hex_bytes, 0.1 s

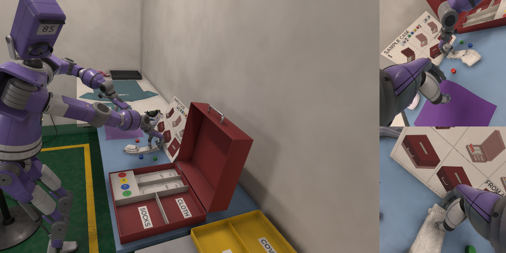R -141 789 1285, -6 100 -3, 87 7 49, 42, tips 15 18 124, 23 76 125, 6 75 125, -10 40 66. L -381 673 1409, 0 100 0, -98 0 21, 40, tips 15 -19 124, 23 -75 126, 6 -74 125, -10 -41 66. Base. Camera 806, 4 44 90, 99 -10 0

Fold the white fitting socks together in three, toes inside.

7FD7F1801800800800A7A8008188017FF7F38008007DF80180080080080080080080080080094D800800800800800800800800800800800800800800800
